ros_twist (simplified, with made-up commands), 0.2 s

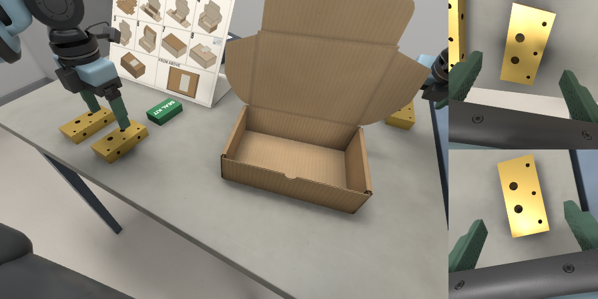R 783 -264 82, 55 -10 -83, -18 -98 0, 90. L 482 380 91, -1 0 -100, -25 -97 0, 90. Base. Head 19 47. Camera 212 26 378, 65 22 -73, 32 -95 0

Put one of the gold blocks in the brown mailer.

right_twist: {linear: {x: 0.046, y: -0.012, z: -0.060}, angular: {x: 0.00, y: 0.00, z: 0.04}}
right_gripper: {position: 0.077}
left_twist: {linear: {x: -0.005, y: -0.001, z: -0.075}, angular: {x: 0.00, y: 0.00, z: 0.00}}
left_gripper: {position: 0.077}
cmd_vel: {linear: {x: 0.000, y: 0.000}, angular: {z: 0.00}}
head: {pan: 0.00, tilt: 0.00}
